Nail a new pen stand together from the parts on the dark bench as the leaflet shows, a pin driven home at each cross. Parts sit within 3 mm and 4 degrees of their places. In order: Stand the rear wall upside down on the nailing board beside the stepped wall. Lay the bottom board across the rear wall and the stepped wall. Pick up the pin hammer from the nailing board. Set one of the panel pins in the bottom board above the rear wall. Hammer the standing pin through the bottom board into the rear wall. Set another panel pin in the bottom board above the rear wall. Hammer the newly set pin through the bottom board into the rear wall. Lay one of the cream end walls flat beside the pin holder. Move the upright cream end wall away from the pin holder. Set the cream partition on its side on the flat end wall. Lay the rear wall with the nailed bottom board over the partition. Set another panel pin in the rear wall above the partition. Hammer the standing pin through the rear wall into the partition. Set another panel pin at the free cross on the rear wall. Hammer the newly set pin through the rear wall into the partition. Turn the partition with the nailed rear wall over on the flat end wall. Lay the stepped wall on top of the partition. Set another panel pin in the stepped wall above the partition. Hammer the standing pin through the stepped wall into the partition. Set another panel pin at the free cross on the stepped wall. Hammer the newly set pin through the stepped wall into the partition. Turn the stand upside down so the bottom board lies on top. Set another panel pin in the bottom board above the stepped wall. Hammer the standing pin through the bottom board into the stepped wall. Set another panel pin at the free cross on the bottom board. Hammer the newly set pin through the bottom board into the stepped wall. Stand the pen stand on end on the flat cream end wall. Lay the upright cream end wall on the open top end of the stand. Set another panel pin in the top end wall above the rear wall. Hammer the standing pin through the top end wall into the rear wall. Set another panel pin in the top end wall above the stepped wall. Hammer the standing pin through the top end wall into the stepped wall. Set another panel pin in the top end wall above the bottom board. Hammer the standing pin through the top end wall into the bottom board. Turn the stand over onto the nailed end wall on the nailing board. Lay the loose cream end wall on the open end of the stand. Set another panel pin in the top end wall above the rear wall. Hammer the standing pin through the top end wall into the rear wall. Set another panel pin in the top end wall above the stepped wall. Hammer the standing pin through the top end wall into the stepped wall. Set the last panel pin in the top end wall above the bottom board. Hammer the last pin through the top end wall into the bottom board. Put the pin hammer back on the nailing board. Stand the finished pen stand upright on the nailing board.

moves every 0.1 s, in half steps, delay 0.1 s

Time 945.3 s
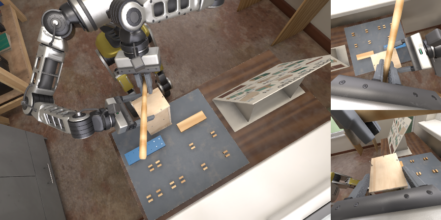C570 R475641304576548545551500414086e373642308 L479618307507591458400507498012e528589375

L498496500
L506574499
L514672497
L508596498
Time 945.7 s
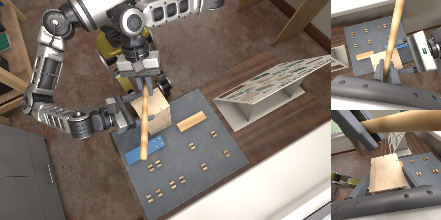C570 R475641304576548545551499414086e373642308 L479628307509590458400508498012e528591374

L494412501
L495444495
L502588502
L508580498
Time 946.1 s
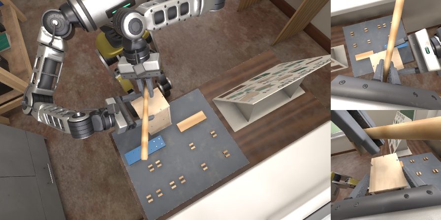C570 R475641304576548545551499414086e373642308 L479629307509590458400508498012e529592374

L496410499
R500502498500500500500 L497502495496500501500
L500502498
hold
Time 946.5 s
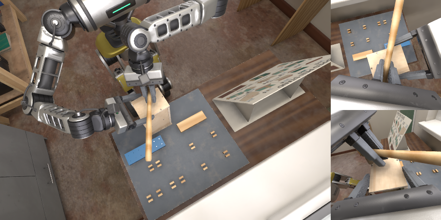C570 R475641304576548545551500414086e373642308 L480635306508590458400508498012e531597374

hold
hold
L498486498
L496468499500500498500
L494446501502500498500
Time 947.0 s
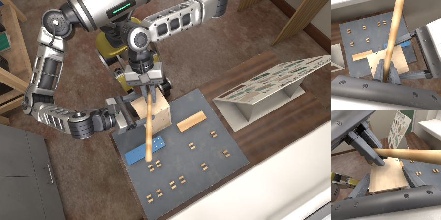C570 R475641304575548545551500414086e373642308 L480634306508590457400507498012e531597374

L493438504
L495446503502500500500
L496462503
L498480500
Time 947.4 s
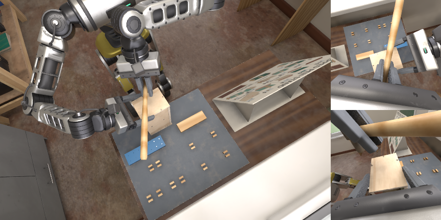C570 R475641304575548545551500414086e373642307 L478622307509591459400509498012e528591374

L500510500
L508600498
L512660498
L502540500
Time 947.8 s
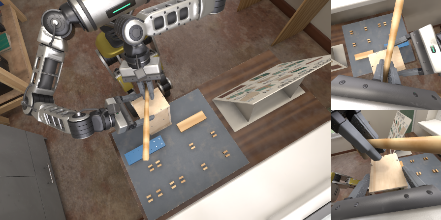C570 R475641304575548545551500414086e373642308 L479635307509591459400509498012e529594374

L494422501502500498500
L500490492
L506602501
L504534501
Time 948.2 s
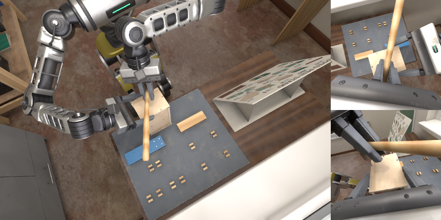C570 R475641304576548545551500414086e373642307 L479635307509591459400509498012e529594374

L496408501
L493392493
L493442504
hold
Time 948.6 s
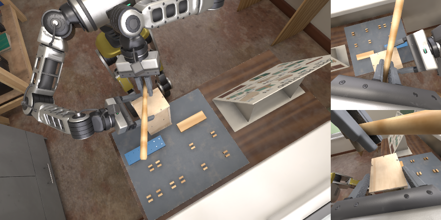C570 R475641304576547545551500414086e373642307 L478622307509591459400509498012e528590374

hold
L500498502
L500498502
L500496500
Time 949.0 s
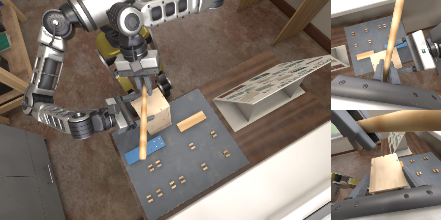C570 R475641304575548545551501414086e373642307 L478622307509591459400509498012e527590374

L500490498
L500488498
hold
L504556499498500498500
